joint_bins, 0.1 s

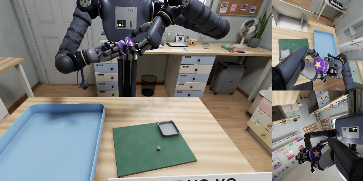R joints 33 22 -31 89 -43 78 -16, 485 5 353, 25 83 50, -89 40 -23, 48, tips 17 17 124, 23 82 128, 6 79 125, -10 43 56, -22 42 51. L joints 73 47 -61 114 87 -65 99, 497 41 373, -26 -83 -49, -84 -6 54, 47, tips 15 -13 124, 24 -74 126, 6 -76 125, -10 -42 56, -22 -42 51. Torso joints 771. Base. Camera 1038 56 504, -85 2 -52, 0 100 4

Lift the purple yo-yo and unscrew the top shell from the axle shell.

123 135 130 146 105 110 113 89 128 128 128 128 128 128 128 128 128 128 128 128 128 128 128 135 121 125 118 138 110 148 86 128 128 128 128 128 128 128 128 128 128 128 128 128 128 128 128 128 128 128
